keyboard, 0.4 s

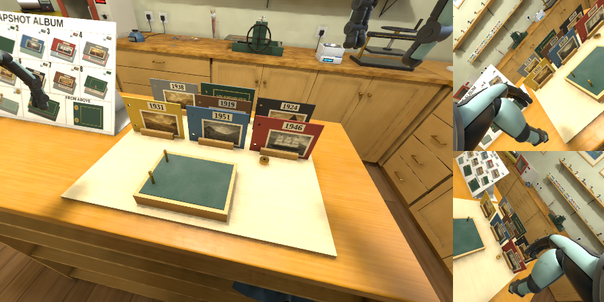R 152 26 198, 0 100 -1, -17 1 99, 56, tips 13 4 105, 20 71 106, 5 74 105. L -282 136 216, 0 100 0, -16 0 -99, 55, tips 13 -4 105, 20 -70 106, 6 -74 105. Base. Head -10 23. Camera 334, 4 66 75, 100 -6 0

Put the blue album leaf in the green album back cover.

R> x25 thumb 0 7 0 index 0 -6 0 middle 0 -8 0 L> d2 f13 s2 e16 x17 thumb 0 -5 0 index 0 3 0 middle 0 5 0
